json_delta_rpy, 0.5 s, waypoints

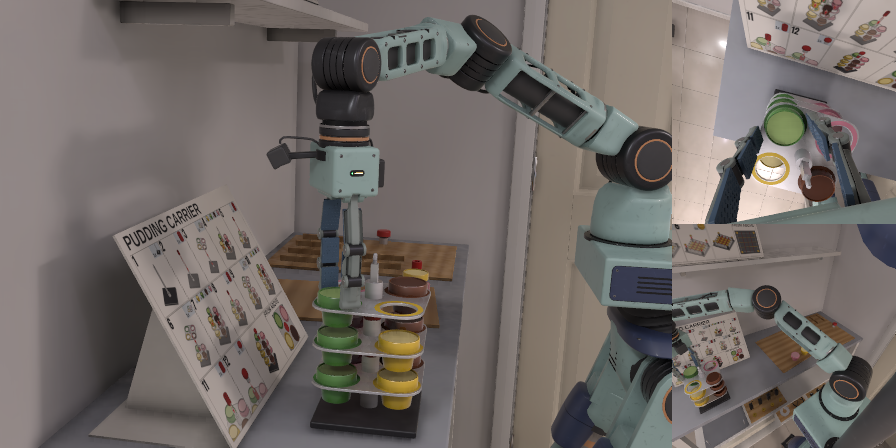R 488 439 193, 0 0 -100, 47 -88 0, 67. Base. Camera 368 1407 474, 13 -97 -20, -99 -14 3

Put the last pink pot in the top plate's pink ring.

{"arm": {"position": {"x": 26.2, "y": -51.8, "z": 38.1}, "rotation": {"roll": 0.1, "pitch": -0.1, "yaw": -3.0}}, "base": {"forward": 0.0, "left": 0.1, "turn_left": 0.0}}
